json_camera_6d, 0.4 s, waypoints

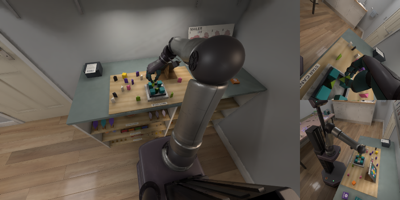R 22 -126 660, 0 59 81, -98 15 -11, 5, tips 15 35 124, 24 54 125, 6 57 126, -10 42 59, -21 40 54. Base. Head -12 54. Camera 1418, 0 -58 -81
{"arm": {"position": [0.022, -0.126, 0.660], "rotation": [0.188, 0.796, -0.575, -0.982, 0.150, -0.114], "gripper": 0.005, "thumb": [0.015, 0.035, 0.124], "index": [0.024, 0.054, 0.125], "middle": [0.006, 0.057, 0.126], "ring": [-0.010, 0.042, 0.059], "little": [-0.021, 0.040, 0.054]}, "base": [0.000, 0.000, 0.000], "head": [-0.204, 0.949]}

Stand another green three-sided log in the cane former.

{"arm": {"position": [0.021, -0.113, 0.677], "rotation": [0.198, 0.783, -0.589, -0.979, 0.186, -0.082], "gripper": 0.000, "thumb": [0.015, 0.041, 0.123], "index": [0.024, 0.052, 0.125], "middle": [0.006, 0.054, 0.124], "ring": [-0.010, 0.041, 0.059], "little": [-0.021, 0.040, 0.054]}, "base": [0.000, 0.000, 0.000], "head": [-0.205, 0.949]}
